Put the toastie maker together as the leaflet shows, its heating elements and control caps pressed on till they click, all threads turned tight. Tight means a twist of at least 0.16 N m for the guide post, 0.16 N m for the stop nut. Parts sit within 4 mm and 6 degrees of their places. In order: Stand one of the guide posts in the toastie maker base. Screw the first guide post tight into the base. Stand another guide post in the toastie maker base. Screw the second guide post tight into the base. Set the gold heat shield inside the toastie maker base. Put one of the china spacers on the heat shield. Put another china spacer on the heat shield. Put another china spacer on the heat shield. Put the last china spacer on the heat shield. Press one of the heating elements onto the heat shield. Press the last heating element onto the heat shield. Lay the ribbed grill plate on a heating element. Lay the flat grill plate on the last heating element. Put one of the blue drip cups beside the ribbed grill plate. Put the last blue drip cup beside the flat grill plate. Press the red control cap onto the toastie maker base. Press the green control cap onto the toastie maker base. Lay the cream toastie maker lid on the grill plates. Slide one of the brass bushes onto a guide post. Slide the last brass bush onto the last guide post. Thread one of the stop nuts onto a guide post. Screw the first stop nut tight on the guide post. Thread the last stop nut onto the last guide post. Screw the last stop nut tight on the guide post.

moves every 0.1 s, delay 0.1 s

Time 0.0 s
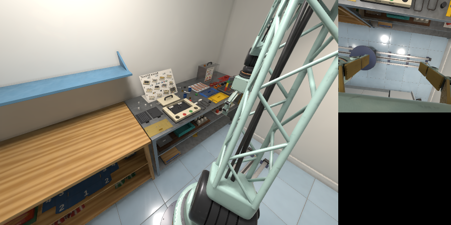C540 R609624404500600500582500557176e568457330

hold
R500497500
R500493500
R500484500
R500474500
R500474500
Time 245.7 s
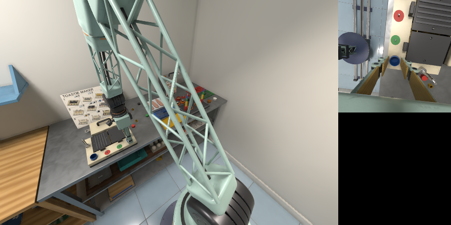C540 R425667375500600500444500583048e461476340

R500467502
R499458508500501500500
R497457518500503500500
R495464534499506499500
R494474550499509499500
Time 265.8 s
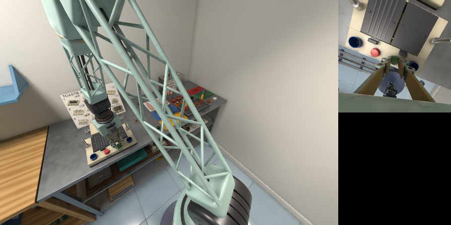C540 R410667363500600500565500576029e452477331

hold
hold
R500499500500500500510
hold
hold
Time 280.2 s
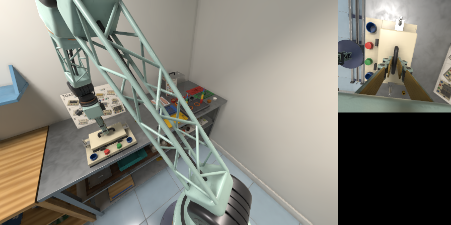C540 R384654383500600500444500583026e447482334

hold
hold
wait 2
R500496499
R500490500
R501480501
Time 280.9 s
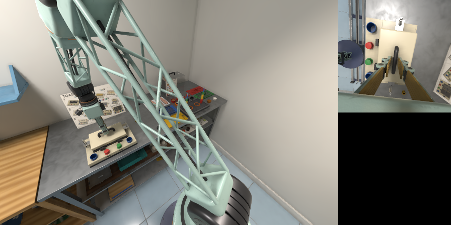C540 R384653383500600500444500583027e447482334

R501474504500500500514
R503478516
R506487530
R509496547
R511499556
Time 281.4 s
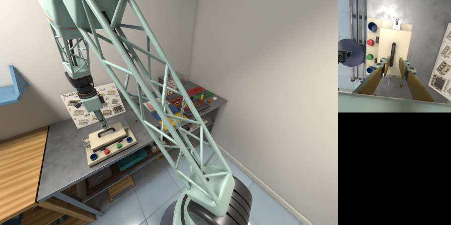C540 R386643389500600500444500583041e452478334

R512500562
R512501563
R512501564
R512502563
R512502562
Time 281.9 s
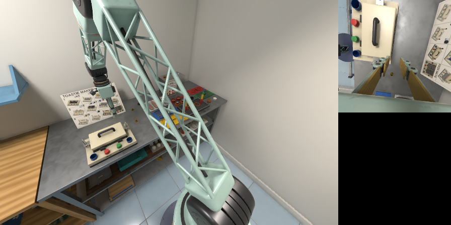C540 R392643420500600498444502583041e456488352

R512502563
R512508563
R512515563
R512525564
R511532562
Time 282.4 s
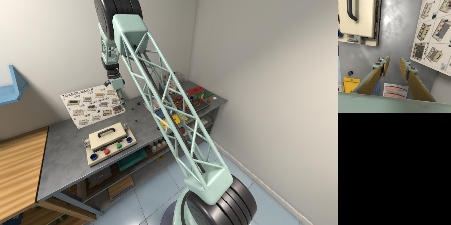C540 R398646453501600498444502583041e458503372

R510537556
R508538545503501501500
R505538528
R502537514
R500531505
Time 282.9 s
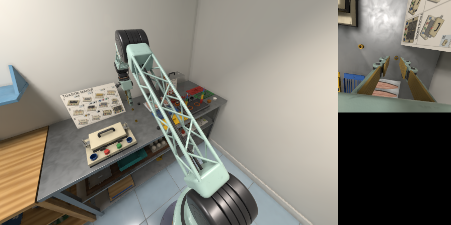C540 R403663478500600497444503583041e458526390

R500524501
R500514499
R499506499
R499502500
R500501500
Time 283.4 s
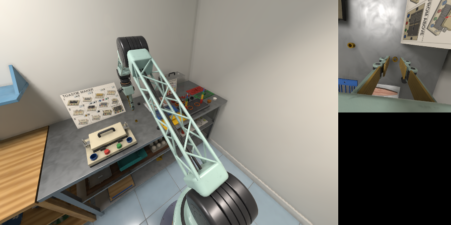C540 R404674480500600500444500583041e457531393

hold
R500500500
hold
hold
hold
R500502500500500500496
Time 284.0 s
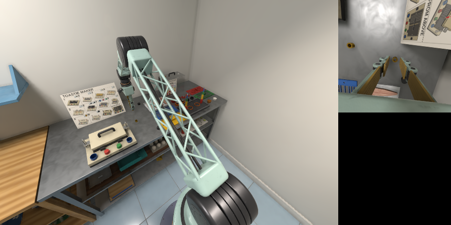C540 R403674480500600500444500583041e457531392

R500504500
R500509501
R499512501
R499511501
R500507500
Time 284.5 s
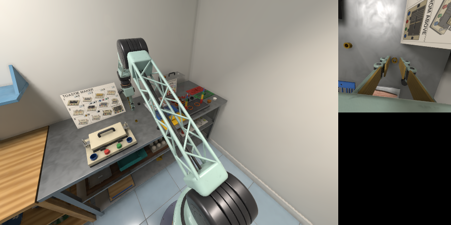C540 R403678480500600500444500583037e456533393

hold
R500501500
hold
R500500500500499500481
hold
R500500500500500500500
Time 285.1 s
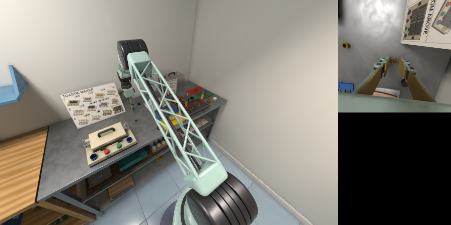C540 R403680480500600500444500583037e456534394

hold
hold
hold
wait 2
R500497500
R500492500
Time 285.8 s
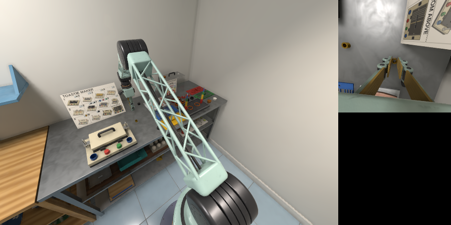C540 R403680480500600500444500583021e456534394

R499479498
R498468494
R493459481
R487455468
R481453454
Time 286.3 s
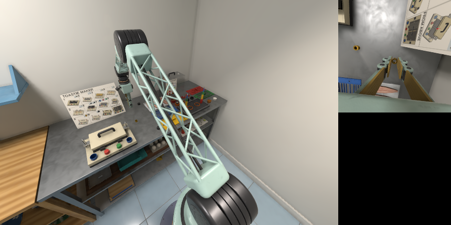C540 R401665475499600501444499583021e457525389

R478453446
R476460443
R476468442
R476481442
R477490442
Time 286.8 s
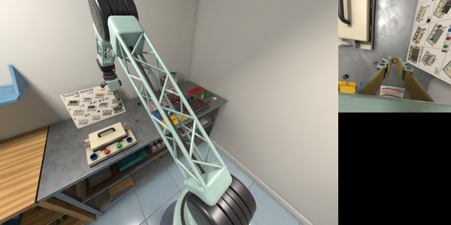C540 R390645447500600502444498583021e454502368

R477496443
R477499443
R476499442
R476499443
R477498442
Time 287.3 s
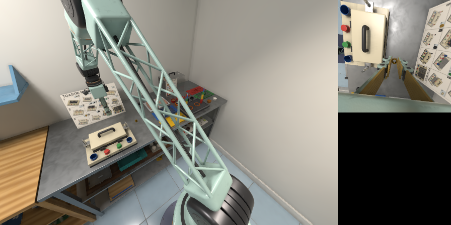C540 R376642414500600502444499583021e447490347

R477499443
R476499443
R476499443
R477499443
R477498444
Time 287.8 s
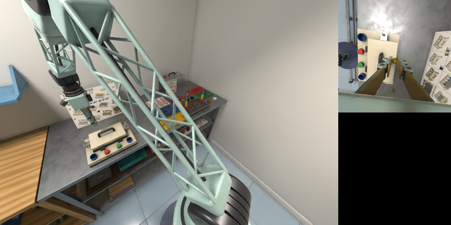C540 R363642384500600501444499583021e441485330

R479498447
R481500453
R486504468
R492507482
R497508493
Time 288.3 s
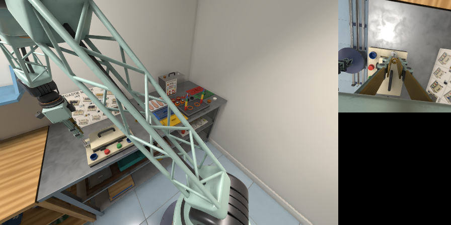C540 R355642363501600501444499583021e436484319

R500507498
R500505501
hold
hold
hold
hold
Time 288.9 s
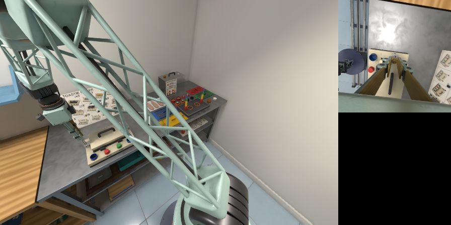C540 R355644363500600500444500583021e435485320

R500501500
R500503500
R500505500
R500506500
R500506500
R500506500
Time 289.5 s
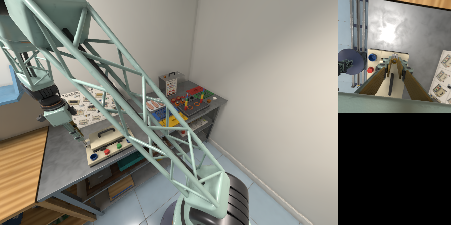C540 R355646363500600500444500583021e434485321

R500506500
R500507500
R500508500
R500510500
R500513500
